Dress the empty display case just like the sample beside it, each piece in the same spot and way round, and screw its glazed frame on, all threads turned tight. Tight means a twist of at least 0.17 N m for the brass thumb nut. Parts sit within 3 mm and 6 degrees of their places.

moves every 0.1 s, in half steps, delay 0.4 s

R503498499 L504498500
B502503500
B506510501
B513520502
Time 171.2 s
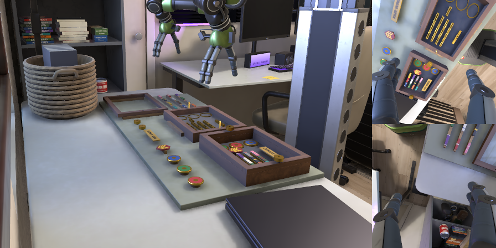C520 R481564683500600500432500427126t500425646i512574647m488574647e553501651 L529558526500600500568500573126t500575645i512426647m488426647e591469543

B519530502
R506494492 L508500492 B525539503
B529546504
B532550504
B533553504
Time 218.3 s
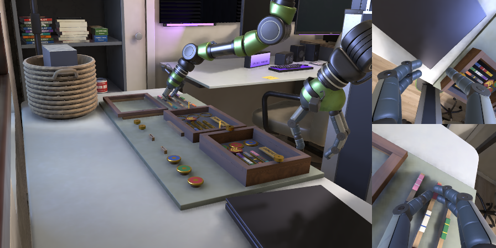C520 R484606643472575559559464573002t500490646i512507647m488511648e581528582 L573578433500600500419500559047t500532645i512468647m488468647e655524477

R503486499498500499500
R504470495496500500500
R506444485492502499500
R509426469487502499500
R515420443482502497500
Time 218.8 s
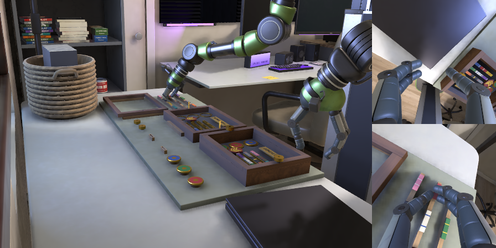C520 R484606643472575559559464573001t500491646i512507646m488511648e581528582 L573578433500600500419500559047t500532645i512468647m488468647e655524477

R522430416480502496500t500504498m500493497
R527452394483504495500t500505498i500499499
R531476379484504496500
R532490370484502496500i500499500
R533496369486502496500
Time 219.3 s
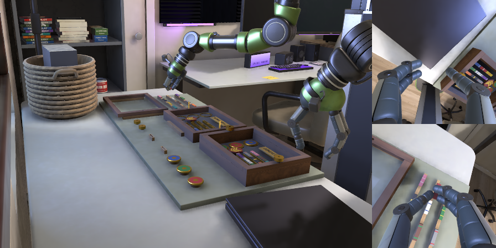C520 R486594636474581553559470575001t500491646i512506646m488511648e585529580 L573578433500600500419500559047t500532645i512468647m488468647e655524477

R532498370486502498500
R532498370486502498500
R532498370486502498500
R533498369486502496500
R533498369486502496500
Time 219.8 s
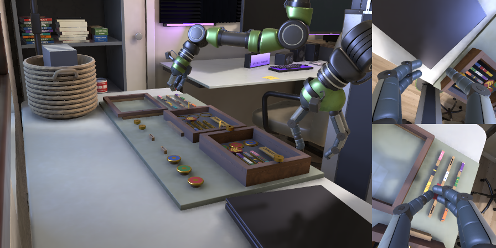C520 R492589607478587544560477577000t500491645i512505646m488511648e598531572 L573578433500600500419500559047t500532645i512468647m488468647e655524477

R532498370486502498500
R532498370484502498500
R532498370484502498500
R532498370484502498500
R532500370484502498500
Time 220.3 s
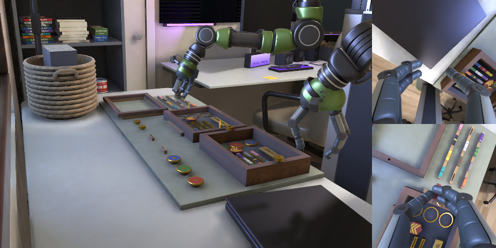C520 R498589582480591536561482577000t500491645i512505646m488511648e606530571 L574578433500600500419500559047t500532645i512468647m488468647e655524477

R532508377484502496500
R529518389483502495500
R524530412482502497500
R515536439484502498500
R510536465
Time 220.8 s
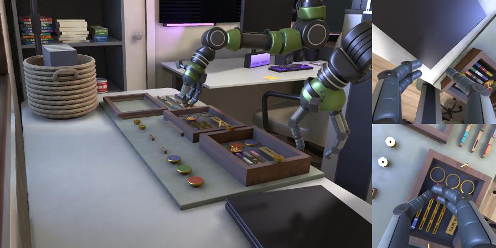C520 R505589554482595527562490578000t500491645i512505646m488511648e609530574 L574578433500600500419500559047t500532645i512468647m488468647e655524477

R504530484492500499500
R504520495
hold
R502502501
hold
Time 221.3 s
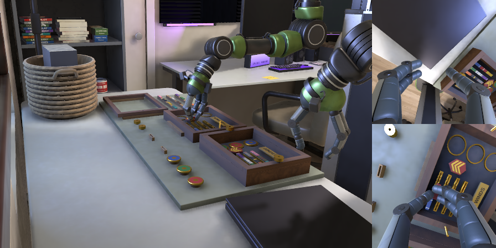C520 R508596539485597518563496578000t500491645i512505646m488511648e608530575 L574578433500600500419500559047t500532645i512468647m488468647e655524477

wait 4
R502502501504500502500
R501506498506498502500
R501508498
R502508501
R502506501
